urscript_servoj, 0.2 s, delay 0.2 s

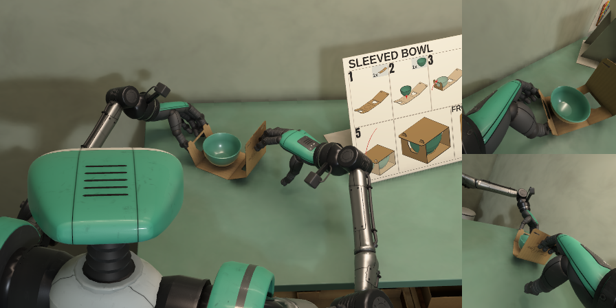R joints 55 38 -24 82 100 -62 -46, 638 -155 73, 16 51 -85, 48 71 52, 82, tips 15 -2 125, 21 95 126, 4 96 126, -13 97 122, -28 96 107. L joints 69 8 -20 57 54 -71 13, 715 46 36, -18 -60 -78, -97 22 6, 59, tips 15 -10 124, 21 -84 125, 4 -84 125, -12 -85 122, -28 -87 109. Torso joints 150. Base. Camera -505 -328 1176, 71 17 -68, 24 -97 1
servoj([0.9667, 0.6714, -0.4235, 1.4372, 1.7404, -1.0901, -0.7945]) # right
rq_move(36) # right
set_thumb([0.015, -0.002, 0.125]) # right
set_index([0.021, 0.095, 0.126]) # right
set_middle([0.004, 0.096, 0.126]) # right
set_ring([-0.013, 0.097, 0.122]) # right
set_little([-0.028, 0.096, 0.107]) # right
servoj([1.2072, 0.1450, -0.3409, 0.9864, 0.9490, -1.2327, 0.2233]) # left
rq_move(99) # left
set_thumb([0.015, -0.010, 0.124]) # left
set_index([0.021, -0.084, 0.125]) # left
set_middle([0.004, -0.084, 0.125]) # left
set_ring([-0.012, -0.085, 0.122]) # left
set_little([-0.028, -0.087, 0.109]) # left
set_torso([0.150])
set_base([0.000, 0.000, 0.0000])

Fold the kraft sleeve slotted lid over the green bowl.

servoj([1.0944, 0.5891, -0.5324, 1.4260, 1.6007, -1.0796, -0.6543]) # right
rq_move(35) # right
set_index([0.022, 0.096, 0.126]) # right
set_middle([0.004, 0.096, 0.125]) # right
set_ring([-0.013, 0.096, 0.122]) # right
set_little([-0.028, 0.098, 0.106]) # right
set_index([0.021, -0.083, 0.125]) # left
set_ring([-0.013, -0.084, 0.122]) # left
set_base([0.000, 0.000, -0.0001])
